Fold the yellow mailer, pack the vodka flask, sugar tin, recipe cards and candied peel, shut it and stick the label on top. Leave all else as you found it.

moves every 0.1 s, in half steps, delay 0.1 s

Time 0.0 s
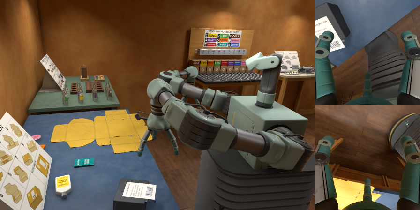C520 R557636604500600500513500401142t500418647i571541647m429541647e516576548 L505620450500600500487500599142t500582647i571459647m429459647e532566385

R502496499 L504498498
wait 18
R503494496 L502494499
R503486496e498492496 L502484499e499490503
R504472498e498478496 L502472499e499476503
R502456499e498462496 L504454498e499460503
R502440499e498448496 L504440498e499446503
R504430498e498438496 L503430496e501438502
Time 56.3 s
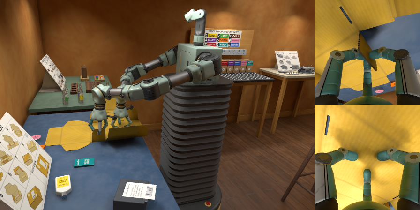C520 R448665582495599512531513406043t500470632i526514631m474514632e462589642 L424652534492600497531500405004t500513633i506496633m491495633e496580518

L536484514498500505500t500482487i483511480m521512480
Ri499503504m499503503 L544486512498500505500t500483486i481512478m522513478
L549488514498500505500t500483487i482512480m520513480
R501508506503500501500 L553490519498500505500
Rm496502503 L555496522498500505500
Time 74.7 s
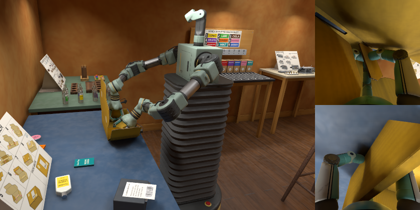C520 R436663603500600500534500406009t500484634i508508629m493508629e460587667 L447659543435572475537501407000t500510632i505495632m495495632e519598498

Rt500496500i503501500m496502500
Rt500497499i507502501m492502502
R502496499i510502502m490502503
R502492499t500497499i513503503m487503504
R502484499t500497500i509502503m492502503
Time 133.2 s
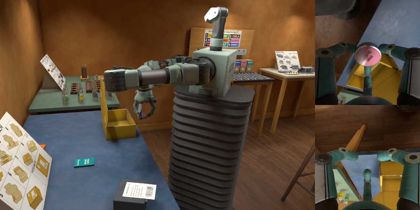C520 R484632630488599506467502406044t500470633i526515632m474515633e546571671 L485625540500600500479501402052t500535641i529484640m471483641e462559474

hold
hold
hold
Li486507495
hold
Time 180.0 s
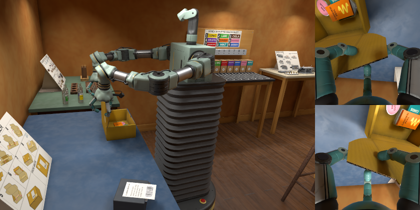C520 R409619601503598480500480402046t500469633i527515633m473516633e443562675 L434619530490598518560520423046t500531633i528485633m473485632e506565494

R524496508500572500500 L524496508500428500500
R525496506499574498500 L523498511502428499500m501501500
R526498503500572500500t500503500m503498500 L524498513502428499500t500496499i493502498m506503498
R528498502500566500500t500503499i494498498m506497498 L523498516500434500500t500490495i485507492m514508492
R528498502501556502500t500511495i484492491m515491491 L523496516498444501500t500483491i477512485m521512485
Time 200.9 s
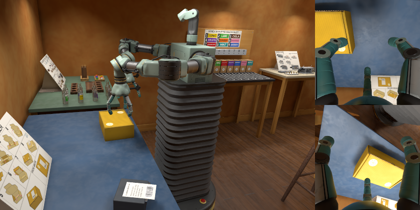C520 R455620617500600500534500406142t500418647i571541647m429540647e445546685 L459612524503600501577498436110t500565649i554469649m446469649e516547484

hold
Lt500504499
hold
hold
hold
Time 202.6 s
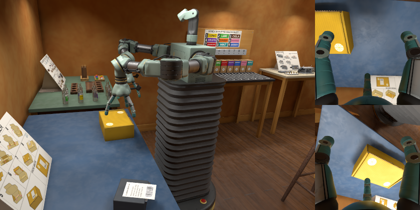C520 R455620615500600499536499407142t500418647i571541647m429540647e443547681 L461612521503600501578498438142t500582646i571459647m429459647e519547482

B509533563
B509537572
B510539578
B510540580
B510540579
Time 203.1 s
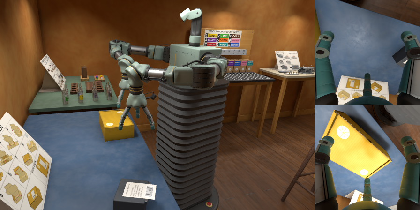C520 R460620574500600500556500417142t500418647i571541647m429540647e433546638 L485613484503600502590498456142t500582646i571459647m429459647e551547460

B509537574
B508532565
B507527554
B506520540
B504512524
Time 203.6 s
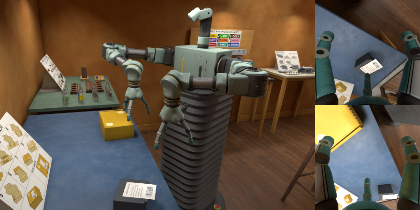C520 R475620533500600500574500432142t500418647i571541647m429540647e434546589 L521613452502600503598499479142t500582646i571459647m429459647e590547444

hold
hold
hold
hold
hold
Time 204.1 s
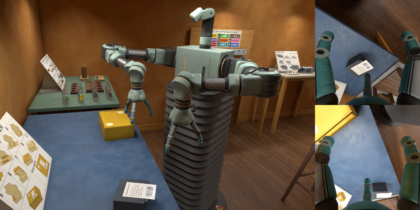C520 R478620528500600500576500436142t500418647i571541647m429540647e435547581 L527612449502600503598498483142t500582646i571459647m429459647e597547442

hold
hold
hold
hold
Rt500503500i498499500m502499500 L496510487508484512500t500497500i498501500m503502500
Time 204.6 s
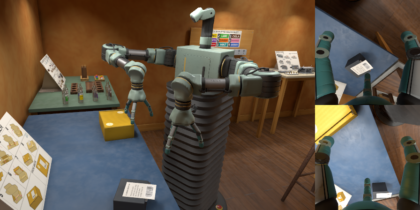C520 R478620527500600500576500436142t500418647i571541647m429540647e435547581 L528612448502600503598498483142t500582646i571459647m429459647e597547442

Rt500511500i491494500m510495500 L492522466518468524500t500488500i490506500m510506500
Rt500512500i490494500m510494500 L492536446526452536500t500487500i490506500m510506500
Rt500510500i491495500m510495500 L492540437529446542500t500490500i491505499m509505499
Rt500507500i491495500m509495500 L491542435530444543500t500493500i491505499m509505499
Rt500506500i491495500m510495500 L490542438530444543500t500495500i490506500m509505500
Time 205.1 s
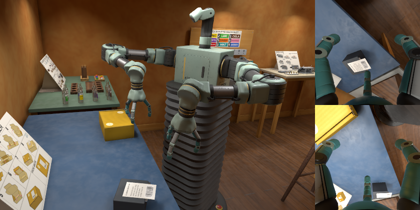C520 R478620527500600500576500436123t500430647i561535647m440535647e435547581 L526617443487598512599513502123t500569647i560465647m440465647e604554442

Rt500505500i491495500m509495500 L488542439530444543500t500495500i490506500m510506500
Rt500506500i491495500m509495500 L488542439530444543500t500495500i489506500m511506500
Rt500507500i491495500m510494500 L488542439530444543500t500493500i490506500m510506500
Rt500508500i491495500m510494500 L488542439528442544500t500492500i489506500m510506500
Rt500508500i491494500m510494500 L489542441528442544500t500492500i490506500m510506500
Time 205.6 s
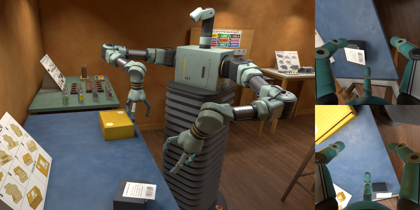C520 R478620527500600500576500436096t500440647i547528647m453527647e435547581 L522625431455587521585534541094t500560647i545474646m454474647e615567443

Rt500508500i490494500m510494500 L487542442530442543500t500492500i490506500m510506500
Rt500508500i490494500m510494500 L488544443530444543500t500491500i490506500m510506500
Rt500508500i489494500m511494500 L486546447529446542500t500491500i490506500m510506500
Rt500511500i489494500m511494500 L477560458523454533500t500488500i490506500m511506500
Rt500512499i488493499m511493499 L466570470517466525500t500488500i491505500m510505500
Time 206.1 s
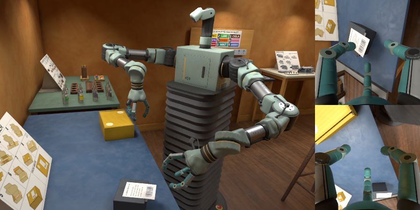C520 R478620527500600500576500436066t500452647i533519647m468518647e435547581 L519633420427567514552542574063t500547647i531482647m469482647e622580447

Rt500513499i490494499m505497499 L461570483t500488500i496502500m505502500
Rt500513500i495497500m505497500 L464560495t500487500i496502500m503502500
Rt500512500i496498500 L476538501t500497499i495503499m505503499
Rt500502500i496498499m504498499 Lt500488495i482510492m518511492
Rt500511496i483490492m517490492 Lt500497499i497502499m503502499
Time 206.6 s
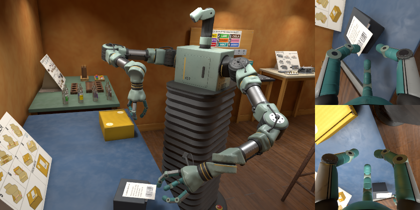C520 R478620527500600500576500436036t500472647i521512647m479512647e435547581 L513645415418557508536541584037t500529647i522487647m478487647e616591451

Rt500502499i497498499m503498499 Lt500487496i488507494m511507494
Rt500512496i488493494m512493494 Lt500503503i509495504m491495504
Rt500498502i509505504m492505504 Lt500502502
Rt500498502
Rt500496503
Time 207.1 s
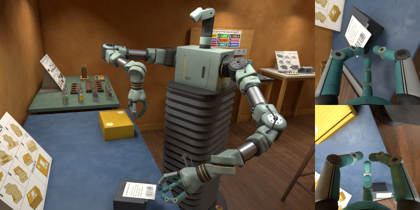C520 R478620527500600500576500436013t500481644i510506642m489506642e435546581 L512646415418557507536541584026t500524646i517490645m483490645e616592451

L499496503
Lm499499500
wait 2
L488504503t500497500i498501500m502501500
L476510505500498500500i496502499m504502499
L465510506i498501500m502501500
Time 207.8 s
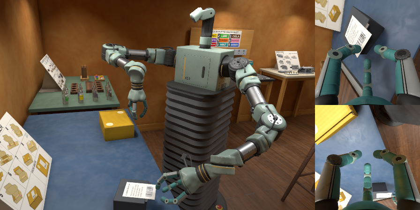C520 R478620527500600500576500436029t500477647i520511647m481511647e435547581 L512646415418557507536541584033t500524646i521488647m479488647e615592451

L463506507t500498500i496502499m504502499
L463500507t500501500i501500500m499500500
L468496507t500497500i498501500m502501500
L476496505t500498499i498502499m502502499
L487494504t500498500i498501500m502501500
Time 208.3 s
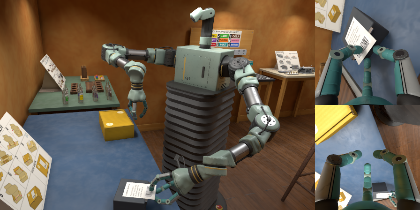C520 R478620527500600500576500436029t500477647i520511647m481511647e435547581 L505647416418557507535541584026t500522646i518490646m482489646e609594451

Lt500496501i497502501m503502501
Lt500497501
Lt500496500i497502500m503502500
Lt500496498i495503498m505503498
L501494502t500496500i497502500m503502500
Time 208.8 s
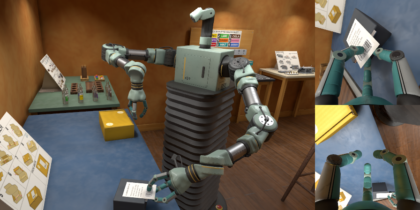C520 R478620527500600500576500436029t500477647i520511647m481511647e435546581 L503647416418557507535541584017t500517647i514492647m485492647e607594451

Lt500496500i496502500m504502500
Lt500497501
Lt500501500i501499500m504502500
Lt500501500m504502500
Lm504502500
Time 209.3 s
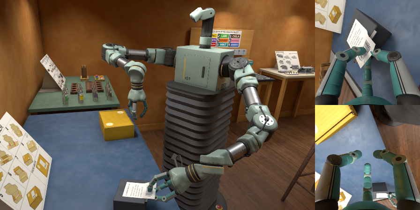C520 R478620527500600500576500436029t500477647i520511647m481511647e435547581 L503647416418557507535541584009t500513647i511494647m490494646e608593451

Lm504502500
L502496504t500499499i499501499m501501499
Lt500495498i494503497m504503497
Lt500492496i490505495m508504494
Lt500496498i494503497m504502497
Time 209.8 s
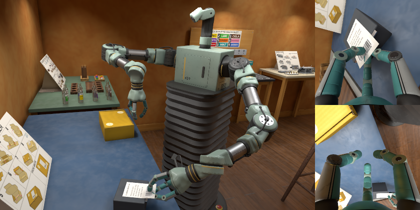C520 R478620527500600500576500436029t500477647i520511647m481511647e435547581 L503647416418557507535541584006t500512646i512493646m494497646e608593451

L502496504t500499499i496502498m503502498
L502494504t500499500i495503498m504502498
L504492503
L504490503t500497499i494504497m506503497
L504488503t500499500i497502499m503501499
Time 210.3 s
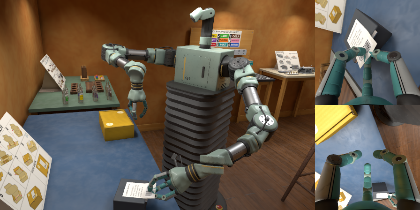C520 R478620527500600500576500436029t500477647i520511647m481511647e435547581 L503646416418557507535541584003t500510645i511494646m495497645e608593451

L502486504i496503498m504502498e496490495
L501484502t500498499i495503497m505503497e495488494
L501482502t500497498i494504496m506504496
L501482502t500496498i493504496m507504495
L501480502t500496498i492504496m508504495
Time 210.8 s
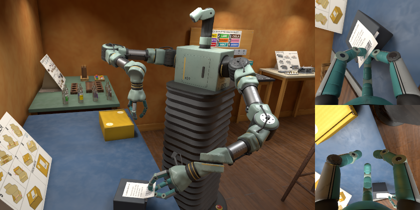C520 R478620527500600500576500436029t500477647i520511647m481511647e435547581 L503645416418557507535541584001t500509645i509495645m495497646e608591450

L501476502i494503497m507504496
L504470503i493504496m508504495
L505462502t500496498i492504496
L508452503t500498499i496502498m505503497
L512440503
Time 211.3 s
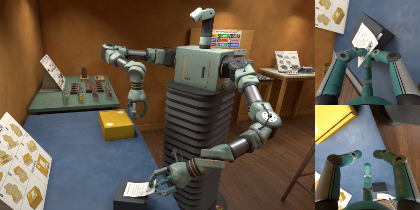C520 R478620527500600500576500436029t500477647i520511647m481511647e435547581 L503641416418557507535541584000t500509645i509495645m495497645e610589449

L519422502
L525406501
L529392500
L529390501
L525406501
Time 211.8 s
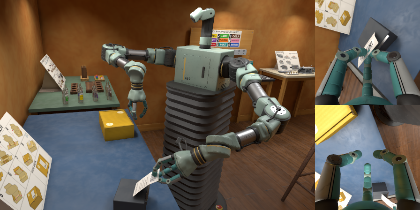C520 R478620527500600500576500436029t500477647i520511647m481511647e435547581 L506627416418557506535541584000t500509645i509496645m495498645e616581446

L517438503
L508466503e503480496
Le496488497
hold
hold
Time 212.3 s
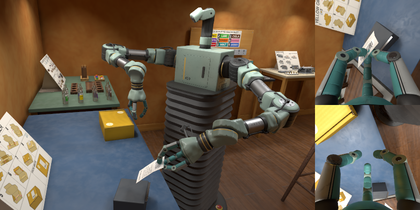C520 R478620527500600500576500436029t500477647i520511647m481511647e435546581 L509615416418557506535541584000t500509645i509496645m495498645e620574445

L502498504
hold
B498499501
B494494505
B487487510
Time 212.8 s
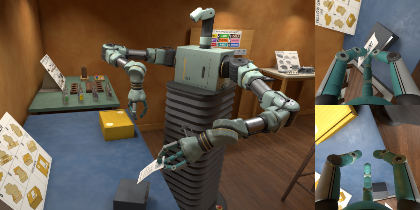C520 R478620527500600500576500436029t500477647i520511647m481511647e435547581 L510615416418557507535541584000t500509645i509496645m495498645e620573445

B480479515
B473472520
B467465525
B461460530
B457455533
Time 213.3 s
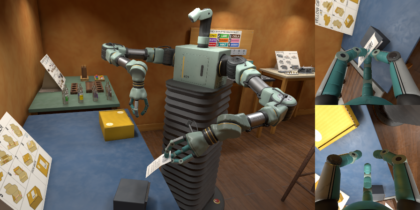C520 R479620537500600500580500440029t500477647i520511647m481511647e433546589 L517615427418557502531541586000t500509645i509496645m495498645e626573463

B454451536
B451447538
B449446540
B448445540
B448445540
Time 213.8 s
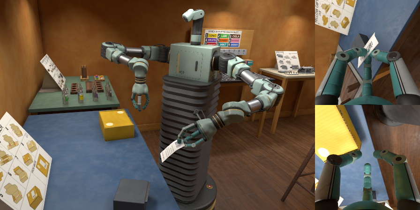C520 R480620559500600500587500450029t500477647i520511647m481511647e428547604 L531616455418557492520541589000t500509645i509496645m495498645e634573504

B449446539
B452449537
B455452534
B459457531
B464462528
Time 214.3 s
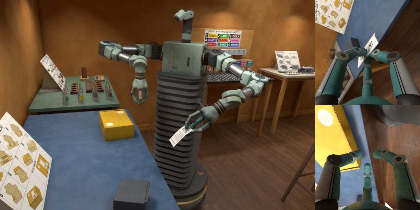C520 R477620583500600500593500462029t500477647i520511647m481511647e420547620 L542615487420557481508541591000t500509645i509496645m495498645e638574548

B470469523
B476475518
B483483513
B490490508
hold
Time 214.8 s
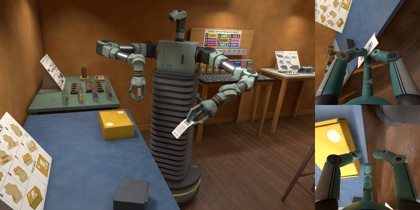C520 R474620596500600500595500469029t500477647i520511647m481511647e415547629 L546615505422557475501541591000t500509645i509496645m495498645e637574573

hold
hold
hold
hold
hold
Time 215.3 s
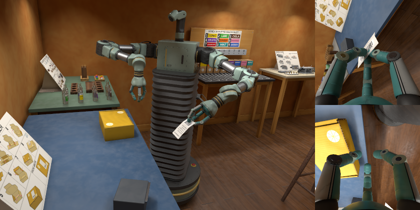C520 R475620596500600500595500470029t500477647i520511647m481511647e414547630 L547616505422557475500540591000t500509645i509496645m495498645e637574575

hold
hold
hold
hold
hold
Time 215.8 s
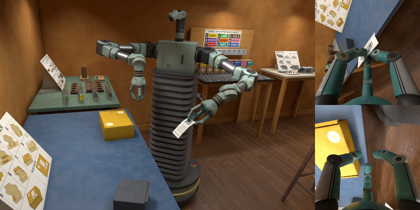C520 R475620597500600500595500470029t500477647i520511647m481511647e414547630 L547615506422557475500541591000t500509645i509496645m495498645e637574575

hold
R465500506501490502500 L472496520
R430502507500478504500 L443498538
R389504509500466504500 L409498559
R364506512501458506500 L385498575500498500500
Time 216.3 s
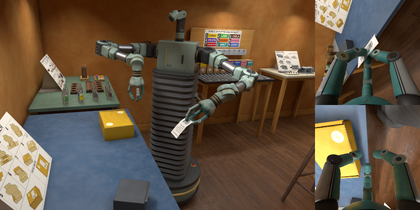C520 R470620597499600500597501475029t500477647i520511647m481511647e413547632 L543616508422557475500541591000t500509645i509496645m495498645e637573575

R349506515501454506500 L372498584
R345506515500452509500 L365498589
R345506515500452509500 L367498588
R345506515500452509500 L367498588
R347506514499452507500 L367500588
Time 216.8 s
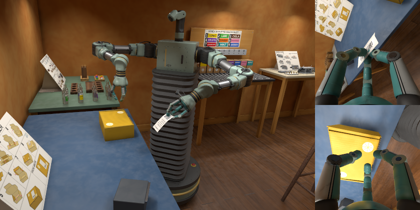C520 R442622599495600500600505504029t500477647i520511647m481511647e402551651 L519616523423558474500541591000t500509645i509496645m495498645e629571570

R351506514499452507500 L367500588500498500500
R370506511497458508500 L367500588
R392504512497466508500 L367498588
R431500509498476505500 L369498587499496503500
R462498505 L369498587e374544496
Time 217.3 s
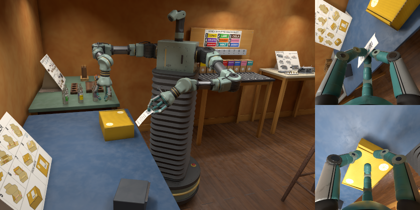C520 R416624601491600497595509531029t500477647i520511647m481511647e398555667 L494617539423558474500541591000t500509645i509496645m495498645e611578566

L371500587
L370500585
L371500587500498500500
L369500587
L369498587e355520530
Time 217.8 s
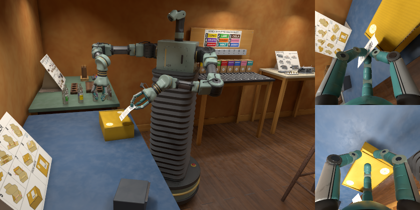C520 R413624601491599496593510535029t500477647i520511647m481511647e397555670 L469617555423557473498541591000t500509645i509496645m495498645e587586566

L369498587e356516538
L376498584500498500500e362510544
L385498580e372508548
L407498565e395504544
L430498549498498501500e422502535
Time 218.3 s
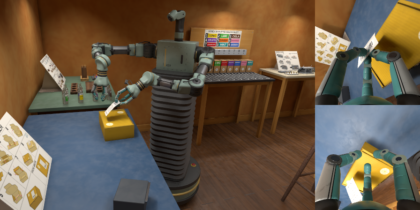C520 R413624601491599496593510535029t500477647i520511647m481511647e397555670 L445618570423558472497541591000t500509645i509496645m495498645e561589573

L456498532
L473498522
hold
hold
L500496504
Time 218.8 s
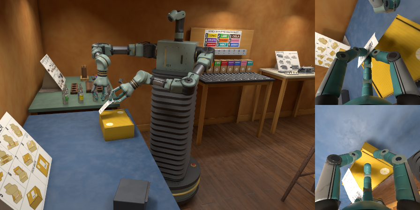C520 R413624601491599496593510535029t500477647i520511647m481511647e397555670 L436618575423557471496541591000t500509645i509496645m495498645e551590578

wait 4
R505496502 L505496502
hold
hold
R505496502 L505498502
hold
hold
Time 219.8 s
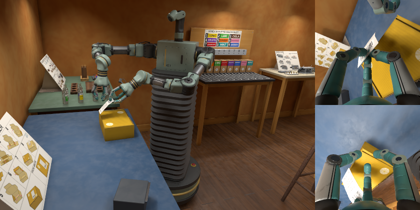C520 R413624601491599496593510535029t500477647i520511647m481511647e397555670 L436618575423557471496541591000t500509645i509496645m495498645e550590578

hold
L508510503
L513524505
L524532508
L530534512
L536530514
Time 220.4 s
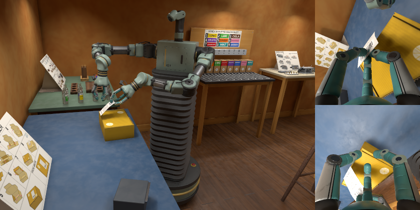C520 R413624601491599496593510535029t500477647i520511647m481511647e397555670 L438621576423557471497541591000t500509645i509496645m495498645e552592578

L540532514
L538532515
R505498497 L537534513
R518504473 L533536513
R536510445 L530538512e525524506
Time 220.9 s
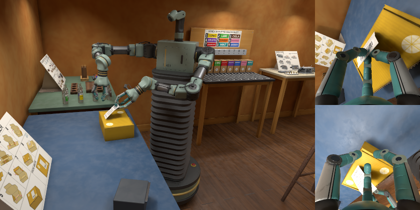C520 R413624601491599496593510535029t500477647i520511647m481511647e397555670 L444627578423557471496541591000t500509645i509496645m495498645e558598579

R553518412 L528540511e523522507
R565524391 L527542509
R573526380 L522542509
R572530383 L519538507
R560542407 L512528507
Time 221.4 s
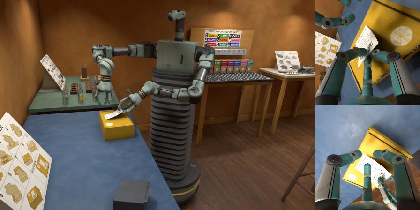C520 R423628584491600497593510535029t500477647i520511647m481511647e402557653 L449636580423557471496541591000t500509645i509496645m495498645e563604581

R542556435
R525560464
R513556485
R506544495
R504534500 L503496501
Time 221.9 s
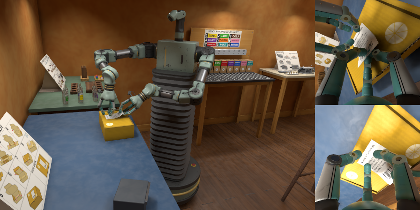C520 R429638573491600497593510535029t500477647i520511647m481511647e409563639 L450639580423557471496541591000t500509645i509496645m495498645e564606582

R504522500 L504496498t500500499i498501499m501501499
L504494494t500504501i502498501m496497500
L503494492t500506502i505497502m492494501
Ri500501501m498501501 L503494492t500506502i505496502m491493502
L506494490m490493502
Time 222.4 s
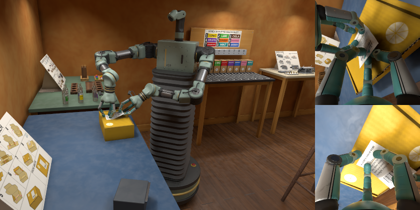C520 R430641572491600496593510535029t500477647i520511646m481511646e410565638 L450639580423557471497541591004t500510644i511494646m493497644e564606582

L510494493t500506502m490492503
Rm498502501 L512494497t500506502i501500500m489491504
L515496499t500507502m489490504
L518496505t500505502m495495502
Ri500501502m497502502 L523496511m502501500
